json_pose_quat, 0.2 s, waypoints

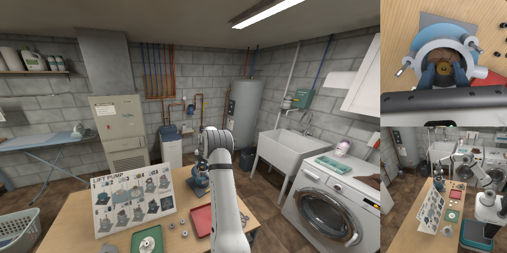R 665 -187 165, 0 1 -100, -85 -52 -1, 34. Base. Camera 12 121 780, 87 -29 -39, -32 -95 0
{"arm": {"position": [0.665, -0.187, 0.165], "rotation": [0.003, -0.873, 0.488, 0.000], "gripper": 0.034}, "base": [0.000, 0.000, 0.000]}

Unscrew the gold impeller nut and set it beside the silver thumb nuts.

{"arm": {"position": [0.665, -0.186, 0.166], "rotation": [0.003, -0.723, 0.691, -0.001]}, "base": [0.000, 0.000, -0.001]}
